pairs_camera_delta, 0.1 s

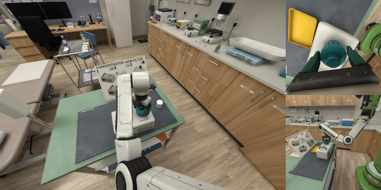R -8 88 577, 0 67 74, 81 43 -39, 80. Camera 655, 0 -67 -74

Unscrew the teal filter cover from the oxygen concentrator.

position x=+0 y=-1 z=+0 rotation rx=+0.0 ry=+1.7 rz=+1.9
